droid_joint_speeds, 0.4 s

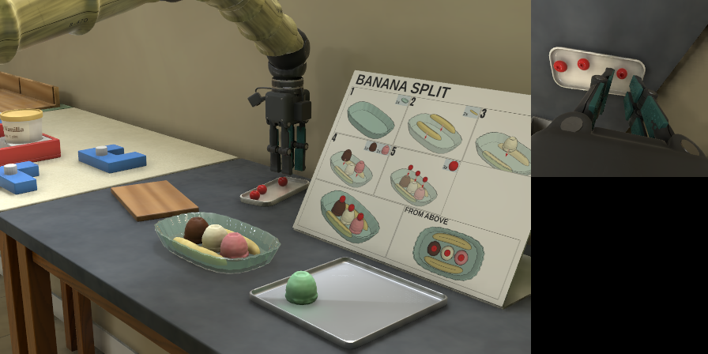R joints 107 -16 30 46 -27 -65 111, 924 189 57, 0 0 -100, 96 27 0, 29. Torso joints 658. Base. Camera 60 -1048 467, 53 80 -28, 84 -55 -1

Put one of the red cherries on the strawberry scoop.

[-0.08, -0.02, -0.04, -0.02, 0.00, 0.06, -0.01, 0.74, 0.000, 0.000, 0.000, 0.000]
